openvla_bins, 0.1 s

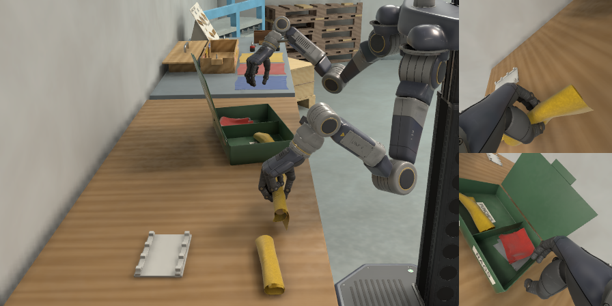R 115 -279 2070, -2 94 35, -82 19 -54, 39, tips 15 20 124, 23 74 125, 6 74 125, -10 40 66, -21 39 59. L 124 109 1374, 4 92 39, 100 -5 1, 16, tips 14 -27 124, 25 -57 125, 6 -60 126, -10 -43 56, -22 -42 51. Base. Camera 1542, -4 -92 -38

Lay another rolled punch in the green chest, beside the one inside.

128 128 128 128 128 128 105 128 128 128 128 128 128 128 128 128 128 128 128 128 128 128 128 124 130 128 128 128 4 128 128 128 128 128 128 128 128 128 128 128 128 128 128 128 128 128 128
